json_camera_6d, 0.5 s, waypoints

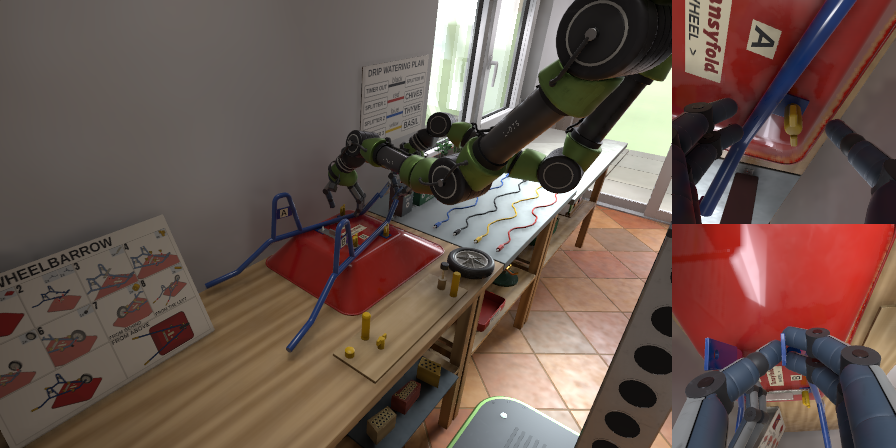R 198 -101 1347, -26 95 20, 75 33 -58, 0, tips 0 -7 144, 12 7 145, -12 6 145. L 27 -53 1335, 7 80 59, -88 -23 41, 69, tips 0 43 145, 12 -45 146, -12 -41 146. Base. Camera 730, 1 -88 -48
{"right": {"position": [0.198, -0.101, 1.347], "rotation": [0.609, 0.000, 0.793, 0.750, 0.326, -0.576], "gripper": 0.000, "thumb": [0.000, -0.007, 0.144], "index": [0.012, 0.007, 0.145], "middle": [-0.012, 0.006, 0.145]}, "left": {"position": [0.027, -0.053, 1.335], "rotation": [-0.468, 0.551, -0.691, -0.881, -0.233, 0.411], "gripper": 0.069, "thumb": [0.000, 0.043, 0.145], "index": [0.012, -0.045, 0.146], "middle": [-0.012, -0.041, 0.146]}, "base": [0.000, 0.000, 0.000]}

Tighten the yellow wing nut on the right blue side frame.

{"right": {"position": [0.199, -0.095, 1.350], "rotation": [0.611, -0.002, 0.792, 0.750, 0.324, -0.577], "gripper": 0.000, "thumb": [0.000, 0.018, 0.129], "index": [0.012, -0.018, 0.131], "middle": [-0.012, -0.019, 0.131]}, "left": {"position": [0.034, -0.054, 1.332], "rotation": [-0.473, 0.421, -0.774, -0.881, -0.233, 0.412], "gripper": 0.070, "thumb": [0.000, 0.044, 0.145], "index": [0.012, -0.044, 0.146], "middle": [-0.012, -0.043, 0.146]}, "base": [0.000, 0.000, 0.000]}
